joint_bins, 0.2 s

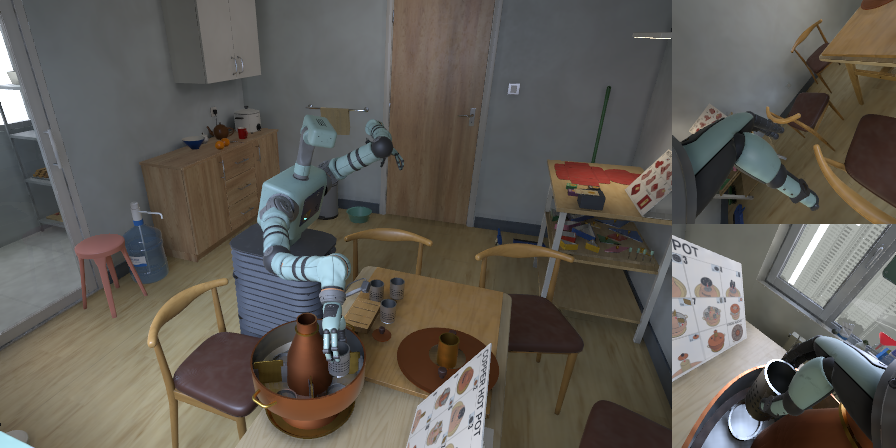R joints 59 75 -6 50 49 -91 93, 574 -745 972, 27 -18 -95, 6 -98 20, 46, tips 12 9 104, 18 67 105, 3 67 105. L joints 134 19 85 125 31 143 5, 349 446 1069, 0 0 -100, -100 9 0, 81, tips 13 10 103, 18 -89 104, 3 -90 105. Torso joints 146. Base. Camera 876 -1447 1658, -36 83 -42, 92 39 -1

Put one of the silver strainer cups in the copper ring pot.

112 123 129 132 123 138 136 98 128 128 128 128 128 128 128 128 128 128 128 128 128 128 128 128 255 128 128 128 128 128 128 128 128 128 128 128 128 128
